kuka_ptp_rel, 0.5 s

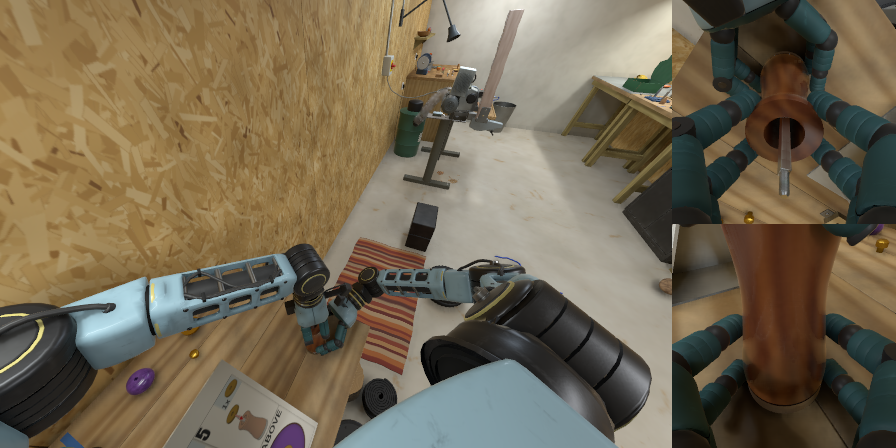R joints 11 54 -50 86 138 -61 -28, 337 -139 30, -6 96 -29, 100 7 0, 48, tips 19 -32 131, 19 32 131, -19 33 131, -19 -33 131. L joints 88 -12 -107 83 90 -74 78, 338 -139 123, 1 1 -100, -96 30 0, 30, tips 19 23 130, 19 -23 130, -19 -23 130, -19 24 131. Torso joints 818. Base. Camera 120 -51 664, 59 -43 -68, -59 -81 0

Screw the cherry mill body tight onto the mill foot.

R: PTP_REL {A1 0.01, A2 -0.18, A3 -0.04, A4 -0.27, A5 -0.04, A6 -0.07, A7 -0.14}
R: GRIP(48.2)
L: PTP_REL {A1 0.17, A2 0.47, A3 -0.37, A4 0.85, A5 -0.43, A6 1.15, A7 -61.77}
L: GRIP(14.7)
L: SET_thumb({thumb_x -0.6, thumb_y -1.4, thumb_z -0.2})
L: SET_index({index_x 0.0, index_y 0.9, index_z -0.5})
L: SET_middle({middle_x 0.0, middle_y 1.2, middle_z -0.1})
L: SET_ring({ring_x 0.0, ring_y -1.0, ring_z -1.0})
SET_torso({t1 1.2})
